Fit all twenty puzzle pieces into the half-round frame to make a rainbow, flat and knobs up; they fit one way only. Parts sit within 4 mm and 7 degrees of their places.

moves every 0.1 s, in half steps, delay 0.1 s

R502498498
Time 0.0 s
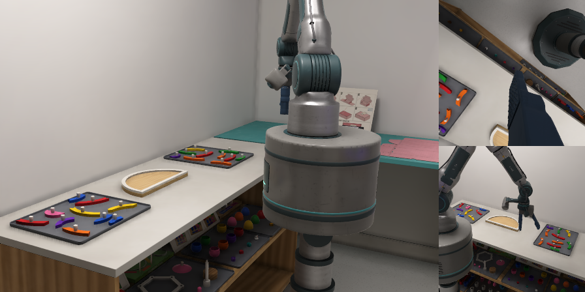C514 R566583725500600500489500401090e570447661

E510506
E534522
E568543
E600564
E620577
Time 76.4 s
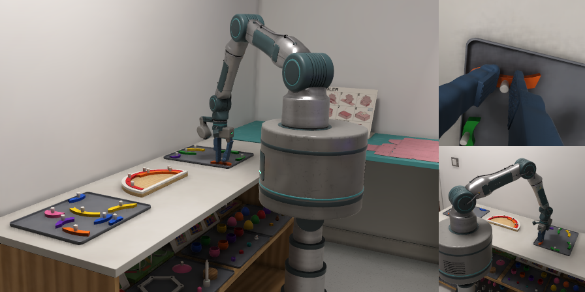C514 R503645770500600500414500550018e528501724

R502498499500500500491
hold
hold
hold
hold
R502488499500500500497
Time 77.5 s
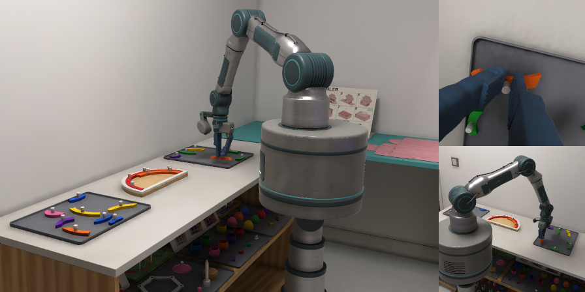C514 R503637770500600500414500550010e529494722

hold
hold
hold
hold
R499482494500498500500
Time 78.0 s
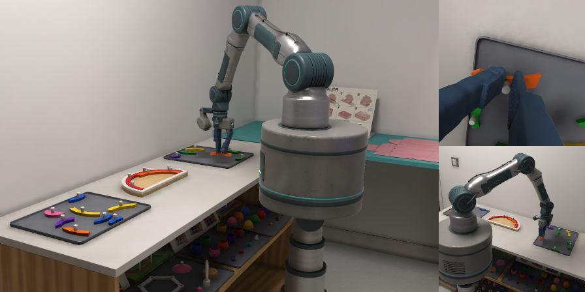C514 R503635770500600500414500550010e529493721

R489468485500492500500
R468460465501478502500
R448464444500462500500
R428474426500450500500
R417484414498442501500
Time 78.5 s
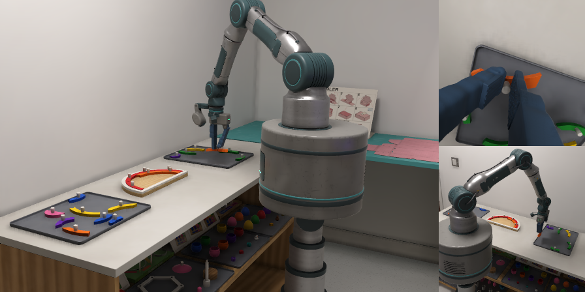C514 R493627760500600500404500527010e523486713

R411490407498436501500
R409494404500434500500
R408498404500434502500
R407498404498434502500
R409496404498434502500
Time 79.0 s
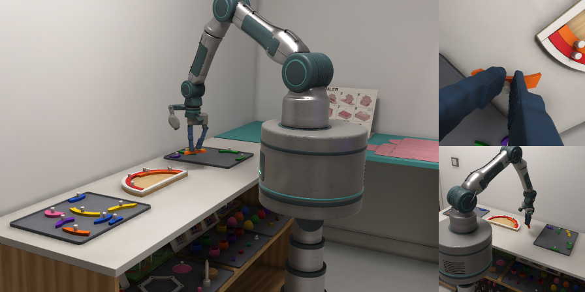C514 R468627735500600500405500468010e508484699

R408496404499434502500
R407498402499434502500
R408498403499434502500
R408498404499434502500
R408496405499436501500
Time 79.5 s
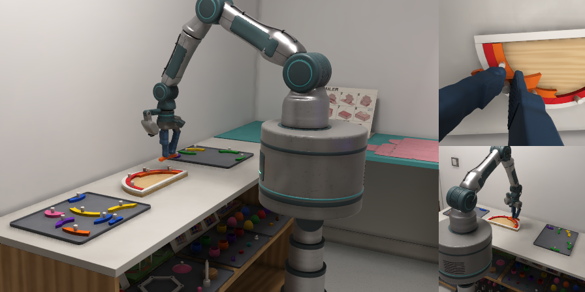C514 R446627713500600500436500423010e494487682

R412500411498438501500
R424506419498444501500
R443516437498458501500
R461526456498472501500
R480536478500486502500
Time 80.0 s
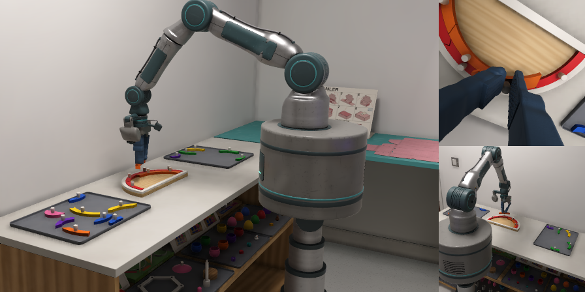C514 R426629692501600500479500402010e485495671

R495540493500496502500
R502534500
R502524500
R502512500
hold
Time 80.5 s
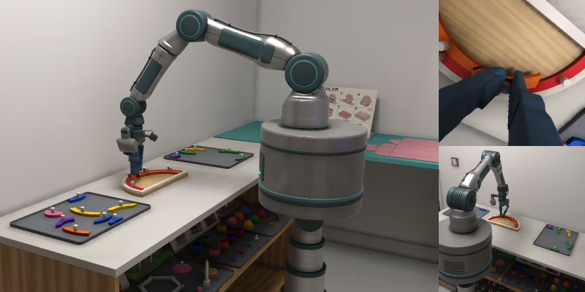C514 R424638691500600500483500401010e482501671

hold
hold
R502498498
R500502498
R500506498
R502508498
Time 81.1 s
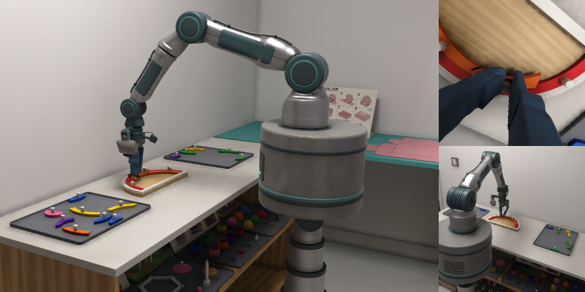C514 R424639691500600500483500401010e482502671

R500508500500504500500
R498506502500506500500
R499504504500506500500
R500504502
R502504500
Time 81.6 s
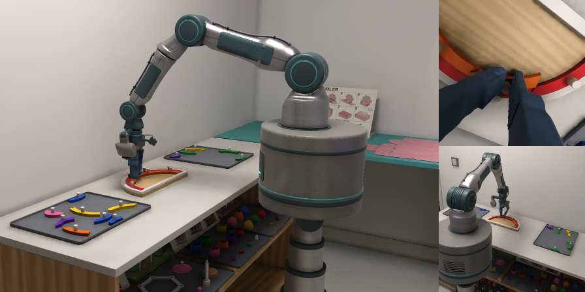C514 R423642692500600500479500402010e481505672

R502504498
hold
hold
hold
R503500497500500500508
hold
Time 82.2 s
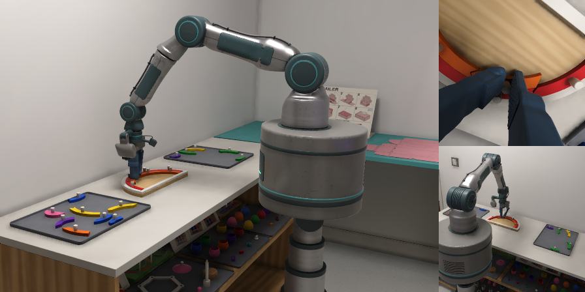C514 R423642692500600499479499402010e481505672

hold
hold
R502494498
R502488498
R502472498
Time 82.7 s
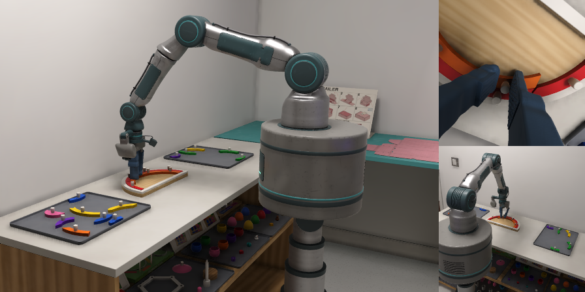C514 R423642691500600499479500402018e481504672

R501454496
R497442478502508502500
R492444444502522500500
R487458411500534500500
R485478390500544500500
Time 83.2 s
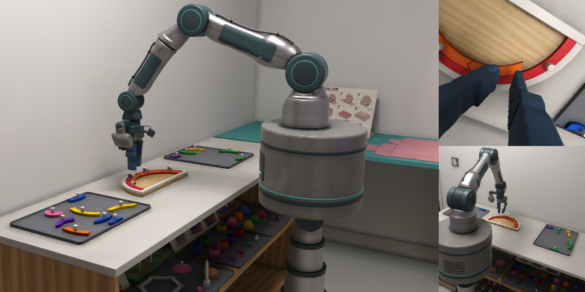C514 R421630681500600500466500406018e483494664

R485492382500548500500
R483496378500550500500
R484498377500550500500
R484498377500550500500
R484498377498550501500
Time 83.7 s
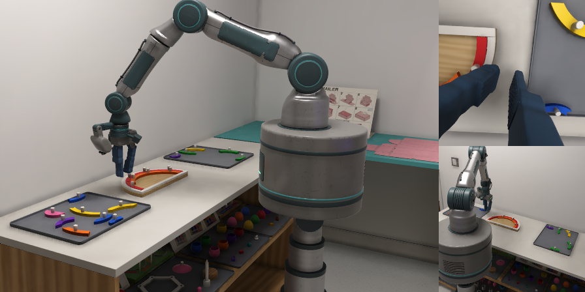C514 R416629646500600501425501434018e480494645

R483498377497550500500
R484498379497548500500
R483496378500548500500
R483496377500550500500
R483498379499550502500
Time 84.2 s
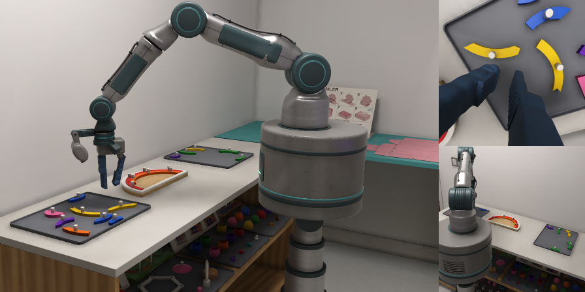C514 R411629613501600501404501473018e479498626

R484498381499550502500
R484498383500548502500
R483502389498546502500
R485506397498542500500
R489514416498536500500
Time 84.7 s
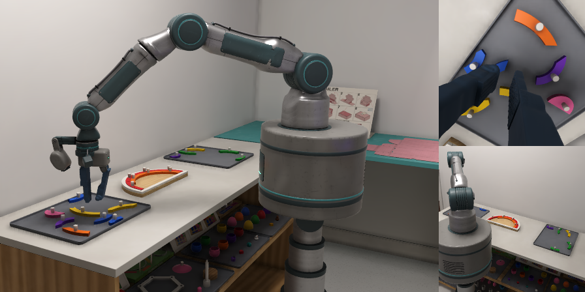C514 R407630586500600501401500511018e479508609

R493524440498526502500
R498528468498514502500
R500526490
R502516500
hold
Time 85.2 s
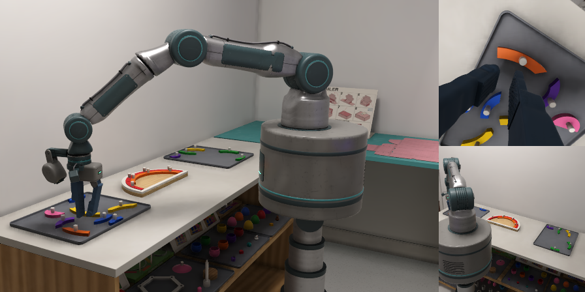C514 R406637578500600500403500523018e479517605

R502496501500500500500
R502496501
hold
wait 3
R503496503
R503496505
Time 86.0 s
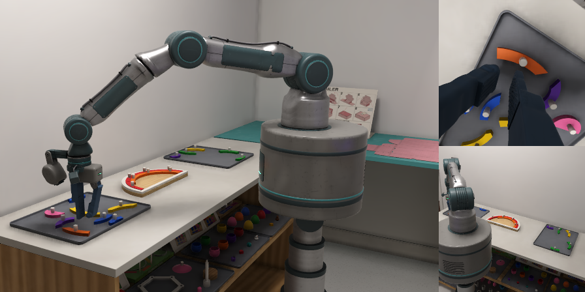C514 R406637577500600500403500523018e479517604

hold
hold
hold
R488498495
R476502487
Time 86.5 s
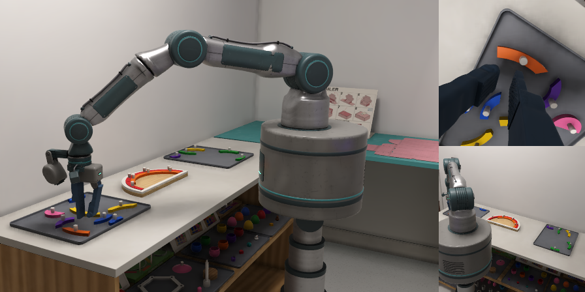C514 R405637578500600500403500523018e479518605

R476512487500502500500
R484520492
R493526496
R500526500
R502522501
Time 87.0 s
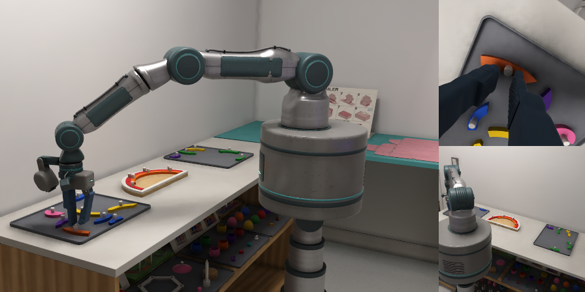C514 R401643575501600501403500524018e478530604

R502512501
R504506501
hold
hold
R504500501500500500491
hold
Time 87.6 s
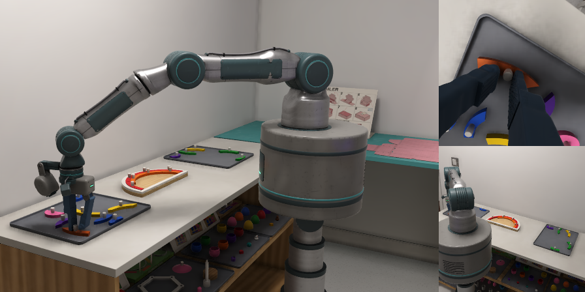C514 R400645575500600500403500524018e478532604

hold
R503500503
R503498503
R503488503500500500497
R505474503500500500507
R502458501
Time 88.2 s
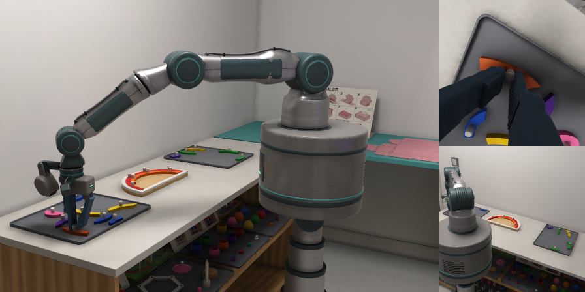C514 R400644575500600500403500524010e478529604

R504450501
R502458501
R502472501
R502486501
R502492501
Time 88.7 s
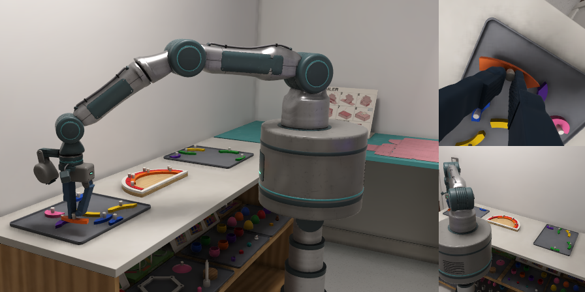C514 R400635575500600500403500524010e478523604

hold
hold
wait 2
R501482506
R502468516500504500500
R500460541500514500500
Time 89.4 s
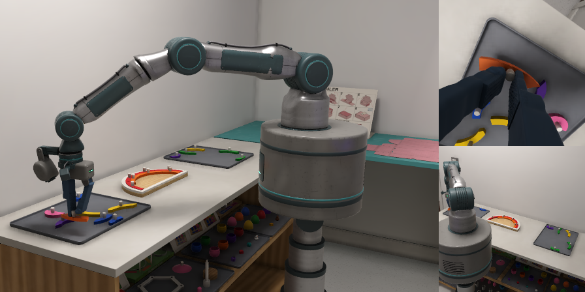C514 R400632576500600500403500525010e478520605

R497464569500524500500
R491472598499532498500
R491484613499538498500
R491496612500538500500
R492502598501532502500
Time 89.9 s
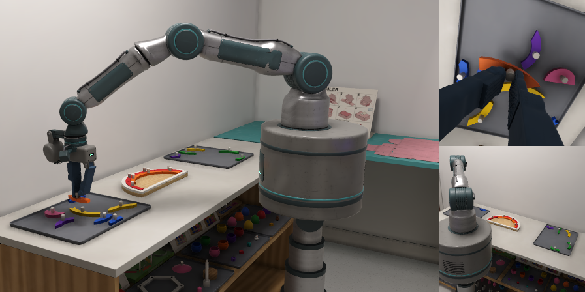C514 R398627600500600499414501552010e476511618

R496510575503524501500
R498518550502516499500
R501522524500508500500
R502520509
hold
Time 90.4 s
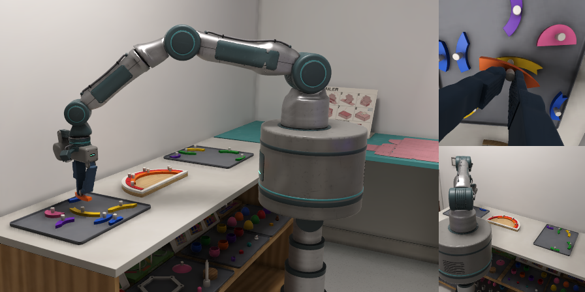C514 R397632612500600500422500562010e475514624

R503500500
hold
hold
hold
B498494500
B494484500
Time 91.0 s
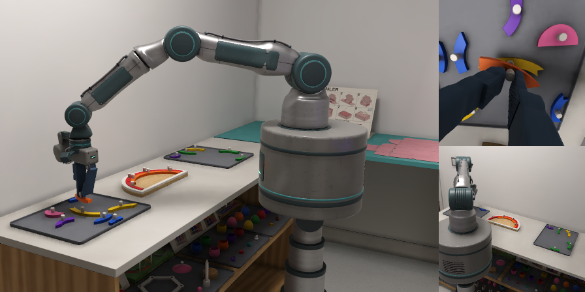C514 R397633613500600500422500562010e475514625

B489472500
B485461499
B482452499
B479445499
B477440500
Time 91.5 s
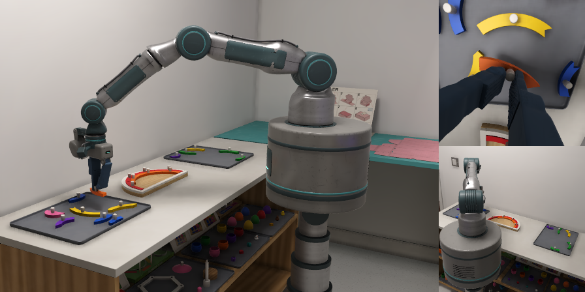C514 R409632636500600500422500563010e485514645

B476437499
B476437499
B477440499
B480445499
B482453499
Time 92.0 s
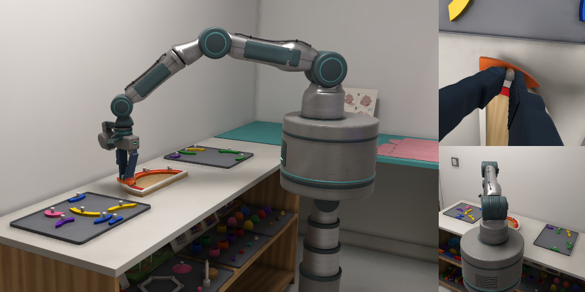C514 R423632664500600500422500563010e501514676

B485462500
B489472500
B494483500
hold
hold
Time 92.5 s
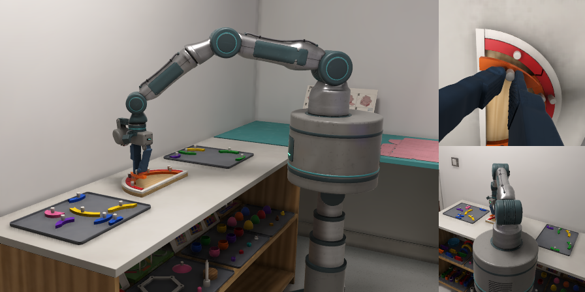C514 R429632677500600499422500563010e507514688

hold
R504496502
hold
hold
hold
